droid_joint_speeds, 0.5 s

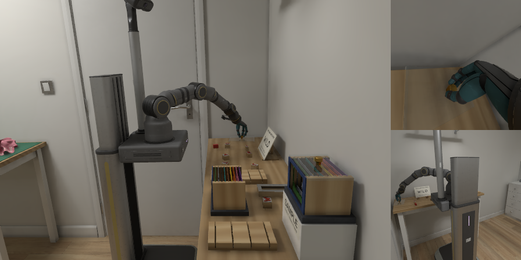R joints -47 73 5 50 -28 23 34, 488 483 830, 0 0 -100, 80 60 0, 14, tips 13 24 104, 20 49 105, 6 52 104. Torso joints 592. Base. Camera 345 -1190 1296, -9 97 -24, 100 8 -5

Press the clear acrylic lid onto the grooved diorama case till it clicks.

[0.02, -0.15, 0.03, 0.09, 0.02, 0.06, -0.04, 1.00, 0.001, 0.012, -0.003, -0.001, -0.006, -0.002, -0.001, -0.008, -0.003, 0.000, 0.000, 0.000, 0.000]
